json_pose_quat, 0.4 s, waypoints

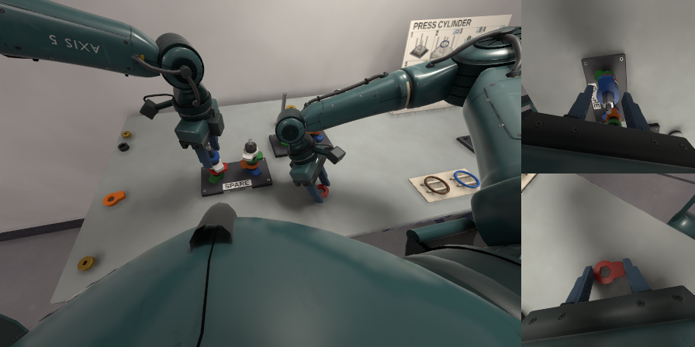R 311 -228 17, -38 -43 -82, -75 66 0, 50. L 417 47 107, 1 -1 -100, 94 -35 1, 49. Base. Head -11 53. Camera 102 -15 427, 58 -12 -80, -20 -98 0
{"right": {"position": [0.311, -0.228, 0.017], "rotation": [0.274, 0.395, -0.868, 0.126], "gripper": 0.050}, "left": {"position": [0.417, 0.047, 0.107], "rotation": [0.005, 0.821, 0.571, 0.000], "gripper": 0.049}, "base": [0.000, 0.000, 0.000], "head": [-0.199, 0.932]}

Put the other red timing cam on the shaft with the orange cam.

{"right": {"position": [0.311, -0.228, 0.040], "rotation": [0.281, 0.345, -0.889, 0.110], "gripper": 0.040}, "left": {"position": [0.418, 0.048, 0.127], "rotation": [0.005, 0.831, 0.557, 0.000]}, "head": [-0.201, 0.929]}
